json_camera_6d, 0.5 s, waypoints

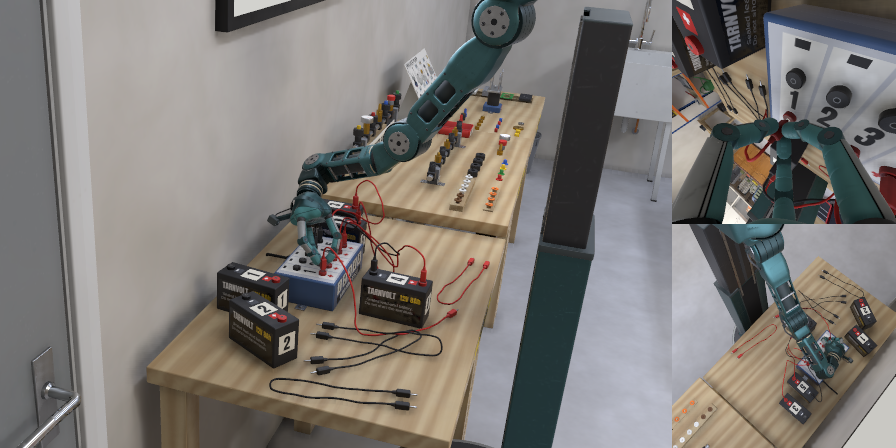R -35 81 1806, 23 94 -24, 62 5 78, 10, tips 0 -17 151, 5 3 149, -15 8 152. Base. Camera 888, 6 -92 -39
{"arm": {"position": [-0.035, 0.081, 1.806], "rotation": [-0.751, 0.324, 0.576, 0.621, 0.048, 0.783], "gripper": 0.010, "thumb": [0.000, -0.017, 0.151], "index": [0.005, 0.003, 0.149], "middle": [-0.015, 0.008, 0.152]}, "base": [0.000, 0.000, 0.000]}

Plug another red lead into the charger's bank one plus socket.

{"arm": {"position": [-0.032, 0.071, 1.796], "rotation": [-0.810, -0.004, 0.586, 0.581, -0.139, 0.802], "gripper": 0.019, "thumb": [0.000, -0.018, 0.152], "index": [0.015, 0.009, 0.152], "middle": [-0.015, 0.009, 0.151]}, "base": [0.000, 0.000, 0.000]}
